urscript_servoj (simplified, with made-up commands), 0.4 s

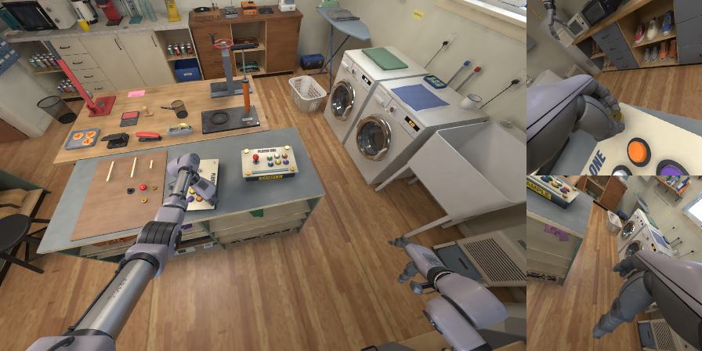R joints -30 65 126 28 -50 44, 399 -420 193, 0 0 -100, 100 0 0, 96, tips 15 -12 123, 26 105 124, 5 106 125, -16 106 122, -40 102 103. L joints 42 16 44 44 -104 -117, 524 339 74, 0 0 -100, 32 95 0, 17, tips 16 -31 124, 22 -64 125, 5 -63 124, -12 -43 56, -28 -40 51. Torso joints 775. Base. Head 11 57. Camera 228 14 855, 53 11 -84, 20 -98 0
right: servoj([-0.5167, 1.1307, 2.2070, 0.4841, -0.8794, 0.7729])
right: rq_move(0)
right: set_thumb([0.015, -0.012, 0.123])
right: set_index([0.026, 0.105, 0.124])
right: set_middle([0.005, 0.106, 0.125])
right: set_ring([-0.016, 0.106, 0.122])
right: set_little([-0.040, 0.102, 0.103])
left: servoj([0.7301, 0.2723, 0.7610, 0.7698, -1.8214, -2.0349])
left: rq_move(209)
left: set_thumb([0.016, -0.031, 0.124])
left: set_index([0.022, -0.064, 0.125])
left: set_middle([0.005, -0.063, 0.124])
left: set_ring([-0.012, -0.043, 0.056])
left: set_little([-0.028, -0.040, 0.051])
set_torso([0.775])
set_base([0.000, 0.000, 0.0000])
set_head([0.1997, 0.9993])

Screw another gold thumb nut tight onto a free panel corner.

right: servoj([-0.5232, 1.1427, 2.2065, 0.4841, -0.8712, 0.7839])
left: servoj([0.8691, 0.2252, 0.4990, 0.6166, -1.8259, -2.3137])
left: rq_move(248)
left: set_thumb([0.017, -0.058, 0.114])
left: set_index([0.021, -0.051, 0.121])
left: set_middle([0.005, -0.051, 0.119])
left: set_little([-0.027, -0.040, 0.051])
set_head([0.1974, 0.9998])
